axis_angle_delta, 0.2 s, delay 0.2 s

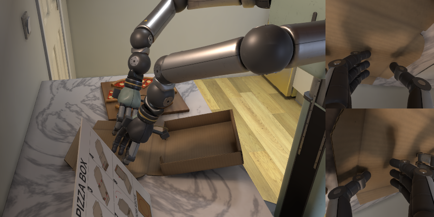R 644 -147 29, 40 33 -85, -1 93 36, 37, tips 0 -27 144, 23 28 147, 0 28 146, -23 28 146. L 669 -6 32, 48 -7 -87, 16 99 0, 39, tips 0 29 145, 23 -26 147, 0 -28 146, -23 -28 147. Base. Camera 821 768 667, -29 -81 -51, -94 33 1

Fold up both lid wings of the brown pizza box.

right position: -0.1 0.3 -0.9; rotation: 0.78 0.57 0.26 0.9; gripper: 4.3; thumb: 0.0 -0.6 0.2; index: 0.0 0.0 0.0; middle: 0.0 0.1 0.0; ring: 0.0 0.0 0.0
left position: -0.4 -2.1 -0.5; rotation: -0.77 0.50 -0.41 10.8; gripper: 4.0; thumb: 0.0 0.0 0.0; index: 0.0 -0.8 0.2; middle: 0.0 -0.1 0.0; ring: 0.0 0.0 0.0
base: 0.0 0.0 0.0
